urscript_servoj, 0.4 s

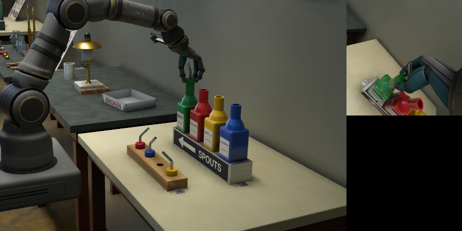R joints -11 22 2 81 -7 40 12, 594 122 230, 0 1 -100, 100 9 0, 25, tips 13 20 105, 18 56 106, 3 58 106. Torso joints 483. Base. Camera -135 -1266 576, 42 86 -29, 90 -43 2
servoj([-0.1977, 0.3892, 0.0296, 1.4162, -0.1228, 0.6963, 0.2012])
rq_move(176)
set_thumb([0.013, 0.020, 0.105])
set_index([0.018, 0.056, 0.106])
set_middle([0.003, 0.058, 0.106])
set_torso([0.483])
set_base([0.000, 0.000, 0.0000])

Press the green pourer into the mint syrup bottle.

servoj([-0.1970, 0.3898, 0.0297, 1.4132, -0.1221, 0.7009, 0.2000])
rq_move(151)
set_thumb([0.013, 0.014, 0.105])
set_index([0.018, 0.063, 0.106])
set_middle([0.003, 0.065, 0.106])
set_base([0.000, 0.000, -0.0003])
